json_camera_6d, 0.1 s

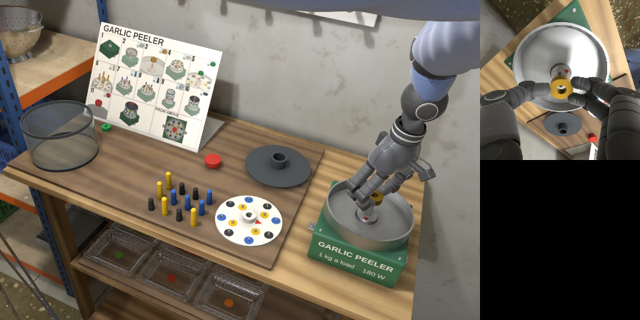R 296 83 885, -11 72 69, -87 26 -41, 30, tips 0 -27 158, 15 26 159, -15 25 160. Camera 752, 7 -78 -63
{"arm": {"position": [0.296, 0.083, 0.885], "rotation": [0.473, 0.648, -0.597, -0.874, 0.261, -0.409], "gripper": 0.030, "thumb": [0.000, -0.027, 0.158], "index": [0.015, 0.026, 0.159], "middle": [-0.015, 0.025, 0.160]}}

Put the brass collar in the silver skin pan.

{"arm": {"position": [0.296, 0.092, 0.893], "rotation": [0.472, 0.648, -0.598, -0.875, 0.262, -0.408], "gripper": 0.015, "thumb": [0.000, -0.023, 0.157], "index": [0.015, 0.022, 0.158], "middle": [-0.015, 0.022, 0.159]}}
